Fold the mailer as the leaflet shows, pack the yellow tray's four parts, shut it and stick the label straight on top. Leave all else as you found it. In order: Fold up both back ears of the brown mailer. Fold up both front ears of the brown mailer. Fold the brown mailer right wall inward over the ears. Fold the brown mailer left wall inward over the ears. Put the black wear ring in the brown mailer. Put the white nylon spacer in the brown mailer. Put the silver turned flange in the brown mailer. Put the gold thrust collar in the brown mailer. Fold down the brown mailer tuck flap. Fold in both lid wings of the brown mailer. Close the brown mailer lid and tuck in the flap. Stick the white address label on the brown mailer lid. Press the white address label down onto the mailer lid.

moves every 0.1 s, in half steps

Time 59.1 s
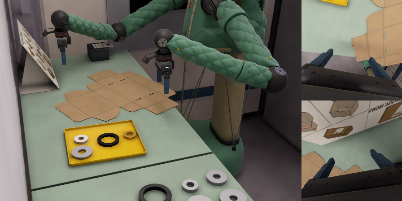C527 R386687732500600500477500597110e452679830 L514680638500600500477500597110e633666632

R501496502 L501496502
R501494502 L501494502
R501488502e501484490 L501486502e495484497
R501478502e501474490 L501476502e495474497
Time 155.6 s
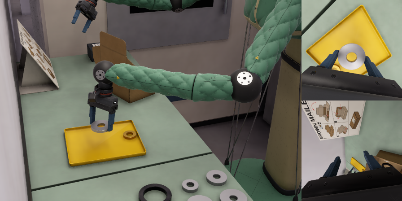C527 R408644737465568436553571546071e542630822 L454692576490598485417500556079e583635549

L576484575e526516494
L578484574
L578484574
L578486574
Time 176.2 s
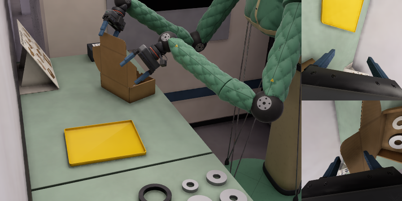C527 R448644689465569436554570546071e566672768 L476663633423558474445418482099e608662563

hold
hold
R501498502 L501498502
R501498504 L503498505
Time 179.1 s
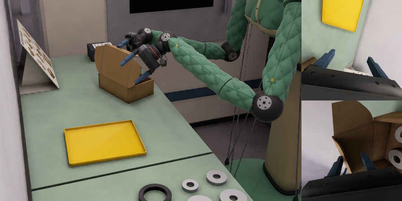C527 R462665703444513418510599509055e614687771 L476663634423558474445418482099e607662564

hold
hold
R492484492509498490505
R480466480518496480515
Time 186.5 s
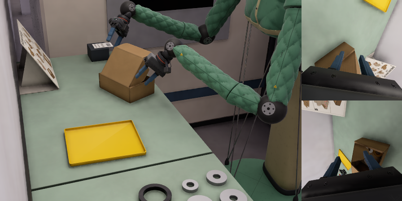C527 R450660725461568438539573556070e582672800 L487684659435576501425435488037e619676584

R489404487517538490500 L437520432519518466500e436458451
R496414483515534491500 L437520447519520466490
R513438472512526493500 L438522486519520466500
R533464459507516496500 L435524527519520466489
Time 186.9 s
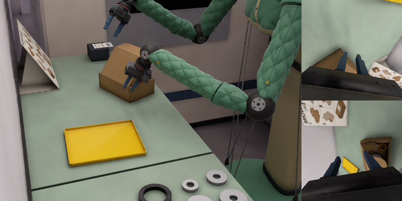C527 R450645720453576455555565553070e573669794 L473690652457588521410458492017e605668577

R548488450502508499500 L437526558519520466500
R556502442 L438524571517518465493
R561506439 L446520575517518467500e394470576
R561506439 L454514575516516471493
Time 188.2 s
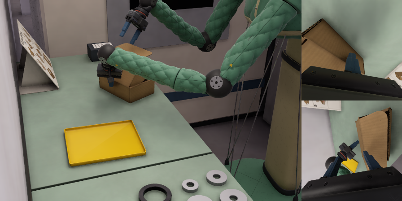C527 R471647699453577457557564552070e582677783 L453697678500590545400496508000e570658604

hold
R503496497
hold
L503496497
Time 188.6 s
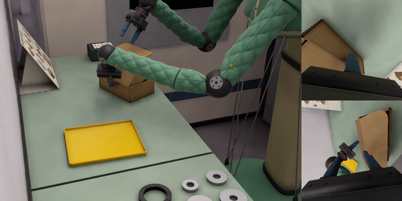C527 R471647699453577457557564552070e582677783 L453697677500590545400496508000e570658604

hold
R507510506 L504496501
R518532519502498500500 L505496505
R521542524 L506496508
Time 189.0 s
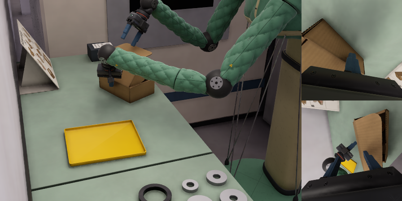C527 R473652701453577457556564553070e585677785 L454697678500590545400496508000e570658604

R515532514 L508496508
R509528504 L507498506500498500500
R506530501
R506536500
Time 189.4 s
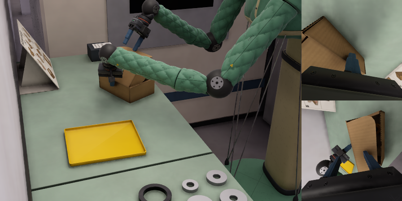C527 R474659703453577457556564553069e591679787 L454697679500590545400496507000e571659605

R502540499
R501540496498500500488
R499538496e508502502
R502542499500500500482
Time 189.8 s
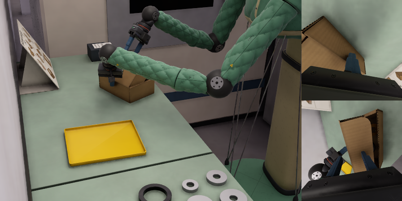C527 R474668703453577456556564553048e595680788 L454697679500590544400496507000e570659605

R507554504
R511558505500500502496
R509552504
R508542502
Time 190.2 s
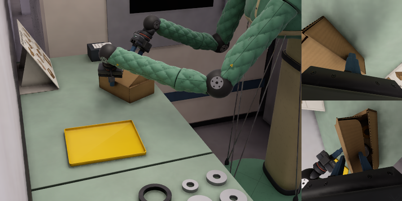C527 R476679705453577456556564553042e602681790 L454697679500590544400496507000e570659605

R507534504
R507526504
R509518504
R507510504
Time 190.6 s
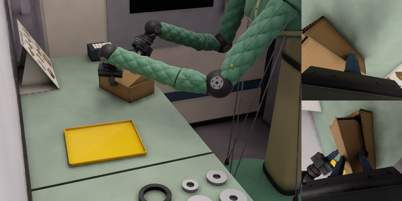C527 R478684706453577456556564553043e606682792 L454697679500590544400496507000e570659605

hold
hold
hold
R509504504500500500517
R516512510500500500537
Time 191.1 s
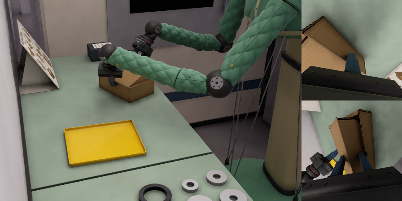C527 R478685707453577456556564553042e608682792 L454697679500590544400496507000e570659605

R519522513
R519526513500500500532
R517532513
R512534509
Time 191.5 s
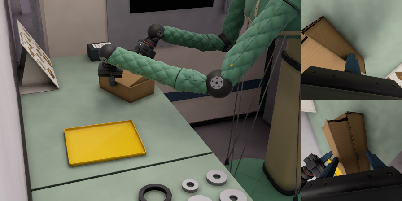C527 R482691710453577456556564552085e613682795 L454697679500590544400496507000e570659605

R509534504
R506530501
R504524501
R502518500
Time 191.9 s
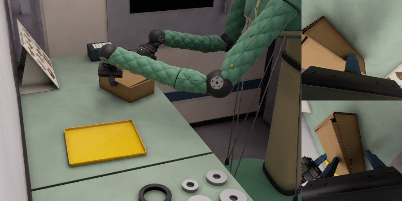C527 R483698711453577456556564552085e617682795 L454697679500590544400496507000e570659605

R502514499
R502510499
R502506499
hold
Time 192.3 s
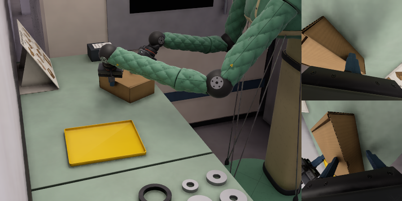C527 R483700711453576456556565552085e617682795 L454697679500590544400496507000e570659605

hold
R502470509 L503466488
R500440523e474490522 L504438478500502500500
R497432536500500502500 L506430475501506504500
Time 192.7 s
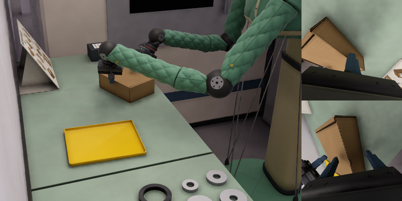C527 R483695713453577456556564552085e616681797 L454691677500590544400496507000e570658603

R492442547497502503493 L514440477500510508500
R486456561495504505500 L522452479499516512500e501488465
R481468576494508509487 L528464480498524516500
R478480587491508510500 L534474482496528522500
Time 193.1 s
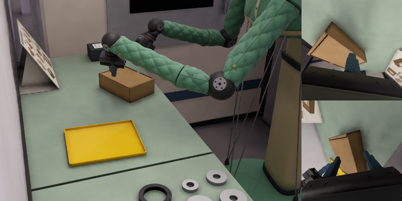C527 R479685726449573455555568548072e617678806 L458681673497590544403488519000e572656595

R473488596489508510494 L537480483496532524500
R471490598489510512500 L539484483496534524500
R470492600491510512494 L539482483495536526500
R473492598491510512500 L540482481495534526500
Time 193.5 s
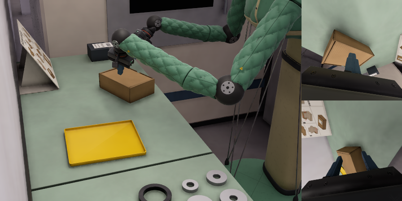C527 R473684747440565453552576539060e622674815 L466677670491590542414471543000e578657585

R473492598489510512494 L537482483497534526500
R470492600489510512500 L539484483497534526500
R471490598491510510493 L537484485496532522500
R473490598491510510500 L523488489497520514500
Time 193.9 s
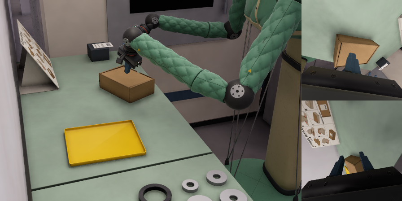C527 R466682769432556453548582529047e625671822 L474674666484589542434459563000e584656575

R471490598489510512494 L509494496
R470492600489510512500
R471492596491510512495
R473496590491510510500
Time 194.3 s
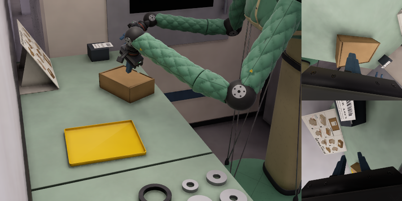C527 R459681790425547453543588519036e626668827 L475674666484589542437458565000e585656574

R475502580494508507500
R475508572497504505500
R473512563497502503500
R475516556500502502500
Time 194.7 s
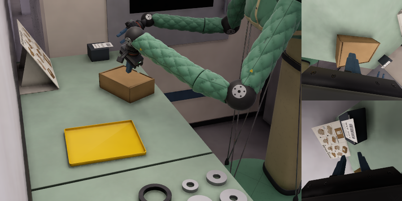C527 R453684806422542454540590514036e623666829 L475674666484589542437458565000e585656574

R477520550
R481524541
R485526533
R493518519
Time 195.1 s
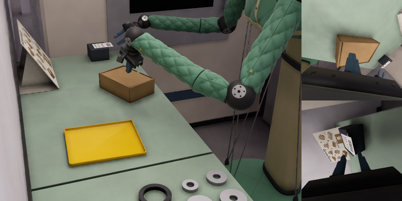C527 R448689816421542455540591514036e618665829 L475674666484589542437458565000e585656574

hold
hold
hold
R489500495
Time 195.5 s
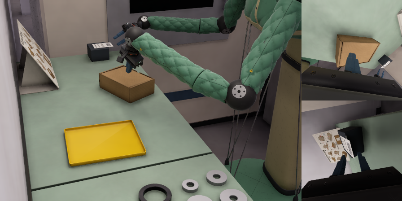C527 R448690817421542455540590514036e617665829 L475674666484589542437458565000e585656574

R475504492
R468504488
R470504488
R470502488
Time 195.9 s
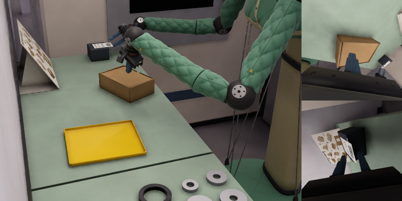C527 R441692815421542455540591514036e611666827 L475674666484589542437458565000e585656574

R474500489500500500478
R484494492
R497490495
R502490499
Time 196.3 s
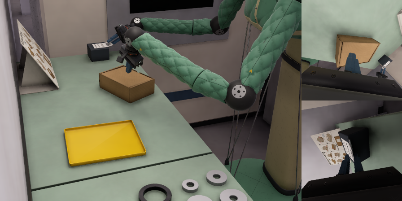C527 R437692813421542455540590514014e607666826 L475674666484589542437458565000e585656574

hold
hold
R502498499500500500486
hold
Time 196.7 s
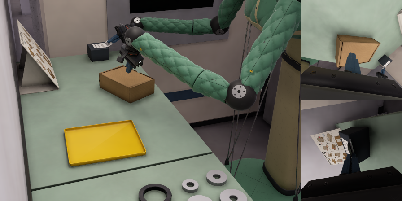C527 R437692813421542455540590514000e607666826 L475674666484589542437458565000e585656574

R502496499
hold
hold
hold
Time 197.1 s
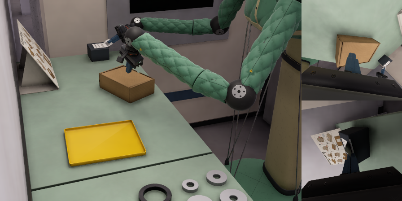C527 R437692813421542455540590514000e607666826 L475674666484589542437458565000e585656574

R512480501
R522464502
R528454495500498500500
R528452480500496498500
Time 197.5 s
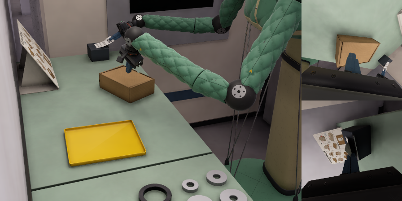C527 R441686813422542454540590514000e610664829 L475674666484589542437458565000e585656574

R526446461503494497500
R527442445503490495500
R525442428504488493500
R521448417504488493500
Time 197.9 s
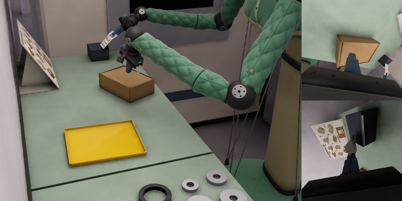C527 R446675802426546451543588519000e613662833 L475674666484589542437458565000e585656574

R517454409504488493500
R515466403504486493500
R509478399504486493500
R507484394504486493500
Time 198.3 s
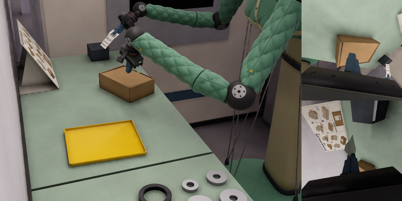C527 R449668782434552446546585526000e608661833 L475674666484589542437458565000e585656574

R502486395504488493500
R503486393504488493500
R503488391504486493500
R505486392504486493500
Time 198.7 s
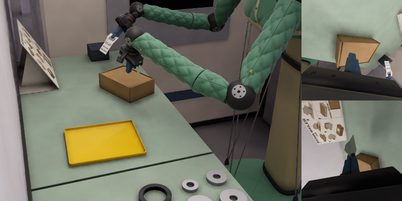C527 R449667759442557442548582533000e599662828 L475674666484589542437458565000e585656574

R504486396506488493500
R503488391504488493500
R504488396504486493500
R506488396504486493500
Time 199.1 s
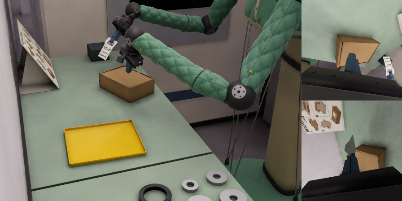C527 R449665737451562439549578540000e588664820 L475674666484589542437458565000e585656574

R509490399504488493500
R516494407503492495500
R528498416503494497500
R537502427500496498500
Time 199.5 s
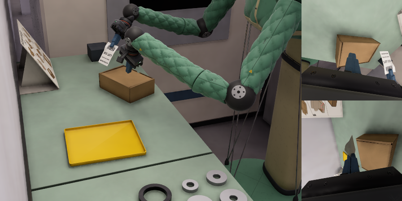C527 R452664717458566438549574546000e581666811 L475674666484589542437458565000e585656574

R548506436
R553510439500498500500
R554514442
R551512447
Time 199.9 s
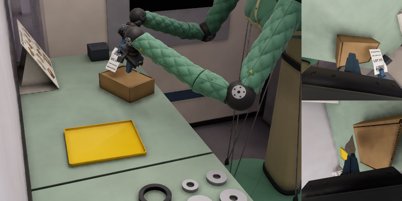C527 R463667704459566437548574546000e585670805 L475674666484589542437458565000e585656574

R534506465
hold
hold
hold
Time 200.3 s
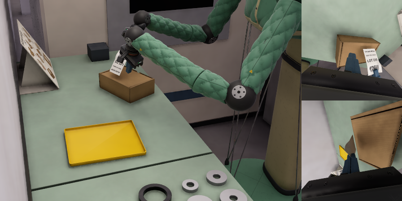C527 R467668699459566437548574546000e587672803 L475674666484589542437458565000e585656574

hold
hold
hold
hold
R505514503
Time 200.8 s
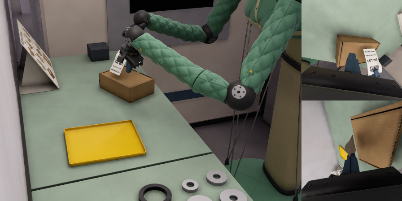C527 R467668699459566437548574546000e587672803 L475674666484589542437458565000e585656574

R509528506500502500500
R512532509
R514528510 L501498502
R515528512 L490506522
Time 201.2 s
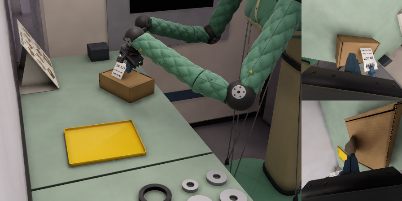C527 R469675701459566437549574546000e592673805 L475674666484589542437458565000e585656574

R517528513 L476516543
R515528512 L470520554
R513530512 L471520557
R513530507 L473520555500502500500
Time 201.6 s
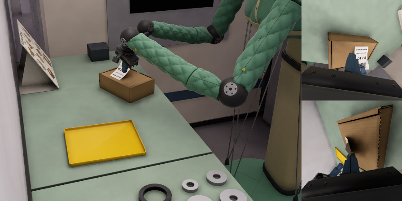C527 R471681704459566437549574546000e597674807 L469678677484589542437458565000e579657583

R511532505 L472520553
R510528502 L472518551
R506524501 L475520549e467494547
R504512499 L479520540
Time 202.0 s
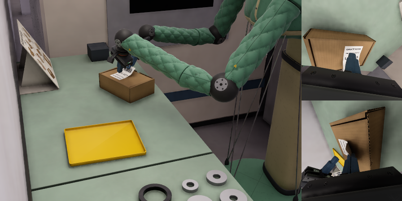C527 R473688705458566437549574546000e600674807 L462683688485589542437458566000e573657593

L484522531
L492522516
L498522508
L502522500
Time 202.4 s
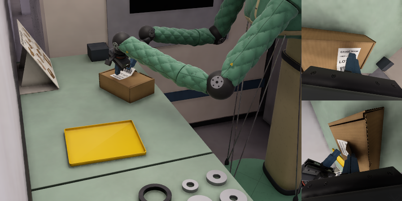C527 R473689705458566437549574546000e601674807 L459689693484589542437458566000e571657598

L502522499
L502512499
L502504499
hold
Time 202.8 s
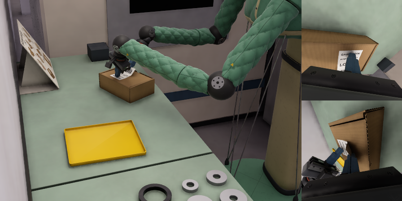C527 R473689705458566437549574546000e601674807 L459692693484589542438458566000e572658599

hold
R502492499500500500513
R502488499
hold
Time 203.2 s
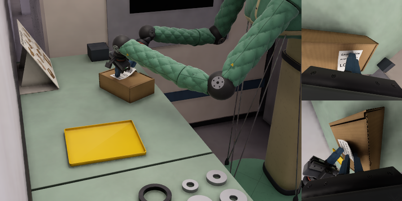C527 R473688705458566438549574546013e601674807 L459692693484589542438458566000e572658599

R502492500
R508484508
R513476520
R513470530
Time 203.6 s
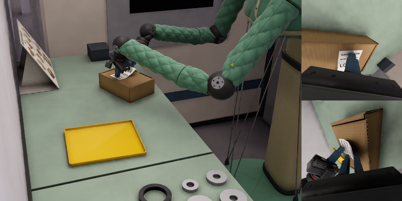C527 R474685708458566437549574546013e601674809 L459692693484589542438458566000e572658599

R506466541500500500516
R495460552
R484458564500500500533
R473456574
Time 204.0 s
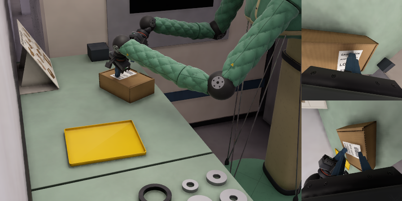C527 R473678719458566437549574545046e601669818 L459692693484589542438458566000e572658599

R467454580500500500517
R463450588
R465452588502500500517
R465452588
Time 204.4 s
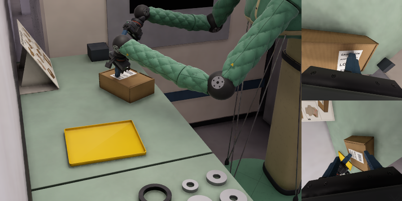C527 R465668737458566438549574546080e597661828 L459692693484589542438458566000e572658599

R467454578500500500500
R479468548
R494488515
hold
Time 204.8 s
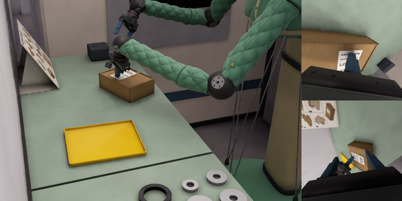C527 R460663748458566437549574546080e595656834 L459692693484589542438458566000e572658598

hold
R502496499
hold
L508496502
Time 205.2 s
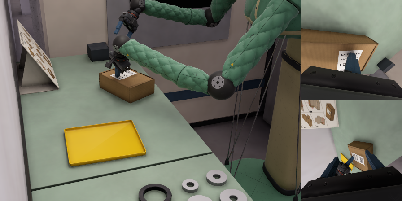C527 R460662748458566438549574546080e595656834 L459692693484589542438458566000e572658599

L514482510
L526478521
L539484533
L540500531
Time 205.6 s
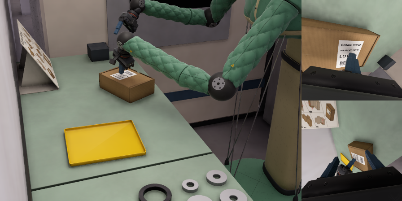C527 R460662748458566438549574546080e595656834 L465689699484589542437458566000e573659599

L523512516
L507516504
L502514499
L502508499
